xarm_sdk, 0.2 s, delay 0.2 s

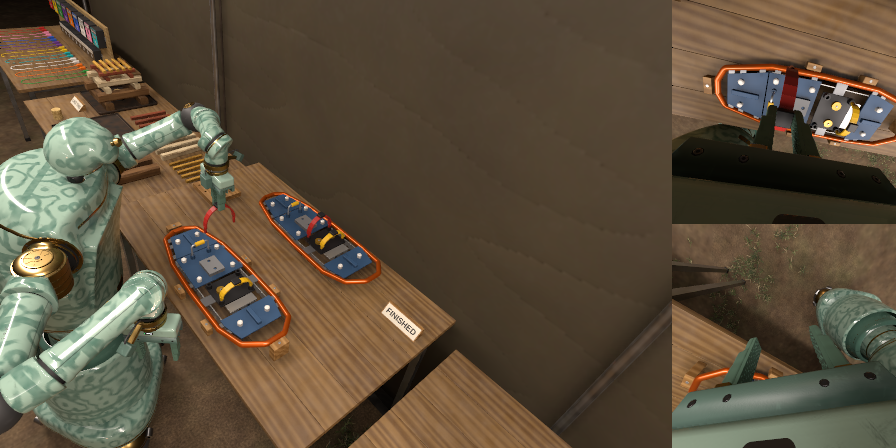R 358 -372 952, 0 -1 -100, -99 13 0, 66. L 466 72 1050, -1 2 -100, 55 -84 -2, 21. Base. Camera 572 -970 1829, 19 76 -62, 98 -14 12
right.set_servo_cartesian([358.0, -372.0, 951.9, -179.8, -0.4, -97.6])
right.set_gripper_position(509)
left.set_servo_cartesian([465.9, 71.7, 1050.4, -178.9, -0.1, 33.3])
left.set_gripper_position(162)
base.move(0.0, 0.0, 0.0)

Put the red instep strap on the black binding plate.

right.set_servo_cartesian([358.1, -371.8, 951.9, -179.9, -0.3, -97.6])
left.set_servo_cartesian([476.7, -20.7, 1019.9, -179.5, 0.0, 33.2])
left.set_gripper_position(0)
base.move(0.0, 0.2, 0.0)
